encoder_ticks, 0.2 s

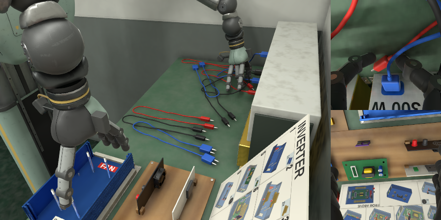R joints 123 50 -124 117 -74 15 62, 474 -281 215, 0 0 -100, 0 100 0, 126, tips 0 -75 145, 23 74 147, 0 74 147, -23 74 147. L joints 77 61 -101 72 -47 4 -2, 623 476 21, 33 -12 -94, 25 97 -3, 25, tips 0 22 145, 23 -102 129, 0 -21 147, -23 -98 133. Torso joints 778. Base. Camera 759 -522 567, -38 73 -57, 91 42 -7
3451,2620,634,3374,1205,2218,2755,126,0,-75,145,23,74,147,0,74,147,-23,74,147,2925,2745,899,2867,1517,2088,2024,25,0,22,145,23,-102,129,0,-21,147,-23,-98,133,778,0,0,2048

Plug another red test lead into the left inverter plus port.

3451,2620,634,3374,1205,2218,2755,126,0,-75,145,23,74,147,0,74,147,-23,74,147,2923,2744,905,2893,1515,2068,2043,26,0,23,145,23,-103,128,0,-21,147,-23,-100,131,778,0,0,2048
